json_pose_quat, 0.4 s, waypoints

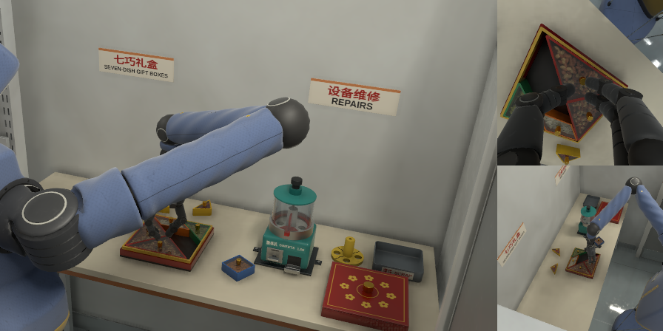R 643 -124 92, -6 8 -100, -65 75 10, 16, tips 0 -20 176, 15 18 178, -15 19 178. Base. Camera -620 -935 1012, 84 36 -41, 42 -90 8
{"arm": {"position": [0.643, -0.124, 0.092], "rotation": [0.014, 0.349, -0.936, -0.047], "gripper": 0.016, "thumb": [0.000, -0.020, 0.176], "index": [0.015, 0.018, 0.178], "middle": [-0.015, 0.019, 0.178]}, "base": [0.000, 0.000, 0.000]}

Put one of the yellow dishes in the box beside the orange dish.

{"arm": {"position": [0.737, -0.116, 0.116], "rotation": [0.009, 0.230, -0.972, -0.050], "gripper": 0.020, "thumb": [0.000, -0.021, 0.177], "index": [0.015, 0.021, 0.178], "middle": [-0.015, 0.021, 0.178]}}
